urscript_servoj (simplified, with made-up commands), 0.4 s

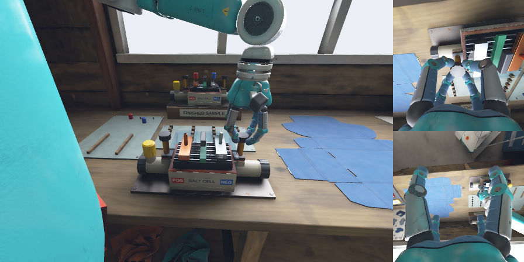R joints 112 17 -52 64 101 -116 -14, 418 29 450, 0 0 -100, 0 100 0, 126, tips 0 -73 123, 72 0 123, 0 72 123, -72 0 123. L joints 74 65 -82 115 -95 76 -115, 403 259 118, -1 2 -100, -100 3 1, 23, tips 0 18 122, 19 0 123, 0 -18 123, -16 0 123. Torso joints 482. Base. Head 53 28. Camera 132 73 297, 54 70 -47, 79 -61 0
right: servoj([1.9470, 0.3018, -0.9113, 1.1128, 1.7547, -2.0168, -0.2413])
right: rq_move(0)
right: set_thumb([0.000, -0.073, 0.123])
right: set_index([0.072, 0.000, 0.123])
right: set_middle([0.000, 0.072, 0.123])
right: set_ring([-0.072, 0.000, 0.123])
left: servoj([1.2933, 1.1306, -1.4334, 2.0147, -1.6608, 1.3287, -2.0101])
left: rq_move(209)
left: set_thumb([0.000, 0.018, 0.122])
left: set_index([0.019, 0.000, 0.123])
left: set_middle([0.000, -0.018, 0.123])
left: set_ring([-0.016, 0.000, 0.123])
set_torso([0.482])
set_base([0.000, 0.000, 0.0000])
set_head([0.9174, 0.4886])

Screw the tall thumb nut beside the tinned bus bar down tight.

left: servoj([1.3017, 1.1293, -1.4406, 2.0154, -1.6611, 1.3211, -2.8249])
left: rq_move(237)
left: set_thumb([0.000, 0.017, 0.121])
left: set_index([0.018, 0.000, 0.122])
left: set_middle([0.000, -0.017, 0.122])
left: set_ring([-0.014, 0.000, 0.122])
set_base([0.000, 0.000, 0.0004])
